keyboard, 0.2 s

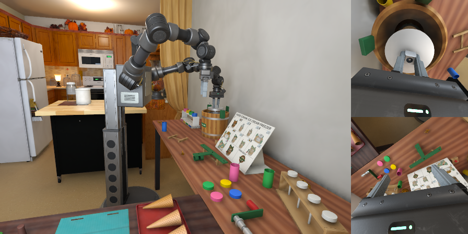R 150 106 1046, 0 100 0, 4 0 100, 110. L 339 268 1628, 0 100 0, -97 0 -24, 25. Base. Camera 519, 1 22 98, 100 -3 0

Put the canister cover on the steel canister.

L> f3 x25
